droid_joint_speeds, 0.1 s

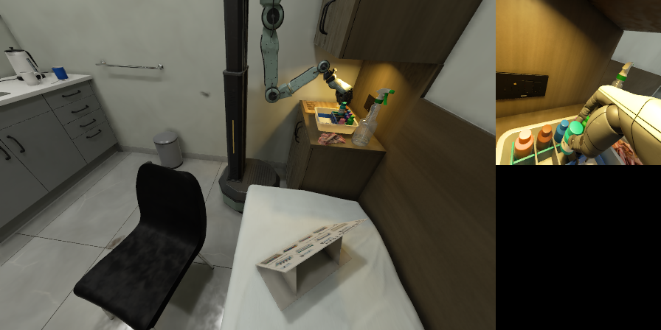R joints -7 1 126 -25 -83 50, 592 -7 976, 33 10 -94, 69 -70 17, 13, tips 19 34 149, 20 78 150, 8 54 76, -13 52 68. Torso joints 683. Base. Camera 164 -1278 1375, -11 78 -62, 99 17 3

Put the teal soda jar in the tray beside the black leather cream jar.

[0.03, -0.09, -0.10, 0.01, 0.18, 0.07, 1.00, 0.000, 0.000, 0.000, 0.000, 0.000, 0.000, 0.000, 0.000, 0.000, 0.000, 0.000, 0.000, 0.000, 0.000, 0.000, 0.00]
